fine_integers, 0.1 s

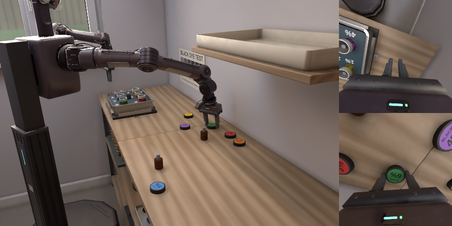R 570 -576 16, 17 1 -99, -3 100 0, 53. L 585 300 147, 0 0 -100, 24 97 0, 15. Base. Camera -580 -1382 587, 68 65 -33, 68 -73 -6
56998,-57607,1645,-453,29714,63,5312,58537,29953,14703,3814,31133,-7,1500,0,0,0

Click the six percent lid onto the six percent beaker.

56965,-57406,2783,-451,29714,80,4346,58541,29924,14729,3814,31138,-19,1500,-6,-10,4
